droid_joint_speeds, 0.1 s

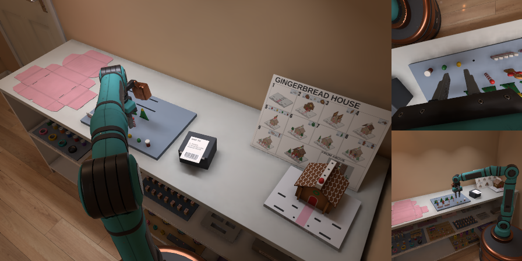R joints -28 -4 110 0 74 46, 546 254 102, 0 -1 -100, 31 95 -1, 33. Camera -227 -277 959, 66 21 -72, 25 -97 -5

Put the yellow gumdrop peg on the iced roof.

[0.00, 0.05, 0.12, 0.00, -0.17, 0.00, 0.70]
